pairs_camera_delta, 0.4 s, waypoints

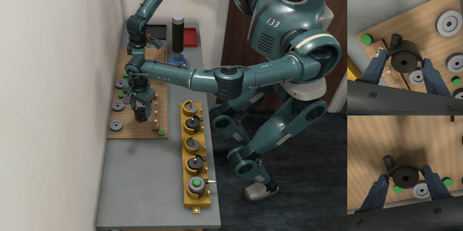R -138 -199 1444, -1 66 75, 1 75 -66, 57. L -121 -20 1278, -1 66 75, -82 -43 37, 57. Base. Camera 1049, 0 -66 -75

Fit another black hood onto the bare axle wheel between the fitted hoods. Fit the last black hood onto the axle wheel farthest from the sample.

R: position x=+73 y=+21 z=-74 rotation rx=+0.0 ry=+0.0 rz=-0.7 grip=-8 | L: position x=+69 y=-8 z=-71 rotation rx=+0.7 ry=-28.0 rz=-32.4 grip=-8 | base forward=+0 left=+0 turn_left=+0.0
